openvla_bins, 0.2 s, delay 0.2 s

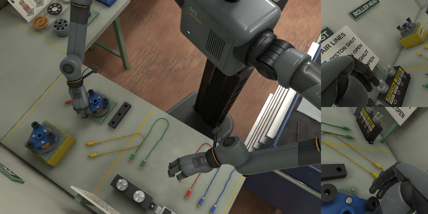R -324 6 1177, 0 40 92, 13 91 -40, 35, tips 17 21 124, 26 72 125, 6 73 125, -13 40 67. L 67 225 940, -33 52 79, 91 -5 42, 36, tips 17 -21 124, 26 -73 125, 6 -73 125, -13 -40 67. Camera 2023, -1 -40 -92

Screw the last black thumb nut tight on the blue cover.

128 128 129 127 95 55 95 128 128 128 128 128 128 128 128 128 128 128 128 128 128 128 128 128 128 93 128 128 128 128 128 128 128 128 128 128 128 128
